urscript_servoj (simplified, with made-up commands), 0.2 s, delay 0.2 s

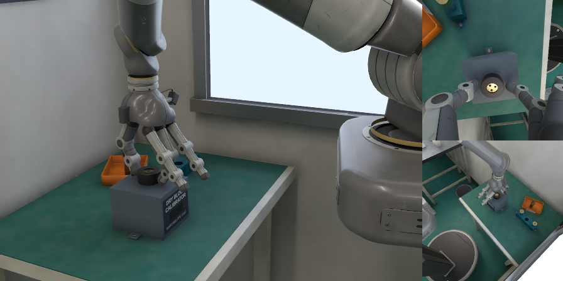R joints -27 58 -64 109 44 69 118, 543 -181 974, 0 0 -100, -91 40 0, 56, tips 0 -40 176, 30 124 157, 0 39 178, -30 121 160. Torso joints 862. Camera 185 715 1377, 23 -91 -33, -97 -24 -2
servoj([-0.4766, 1.0059, -1.1244, 1.9077, 0.7720, 1.2012, 2.0618])
rq_move(162)
set_thumb([0.000, -0.040, 0.176])
set_index([0.030, 0.124, 0.157])
set_middle([0.000, 0.039, 0.178])
set_ring([-0.030, 0.121, 0.160])
set_torso([0.862])

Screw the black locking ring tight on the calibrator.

servoj([-0.3651, 0.8594, -0.9404, 1.9059, 0.6410, 1.0330, 1.3901])
rq_move(160)
set_thumb([0.000, -0.041, 0.176])
set_index([0.030, 0.125, 0.156])
set_ring([-0.030, 0.126, 0.156])
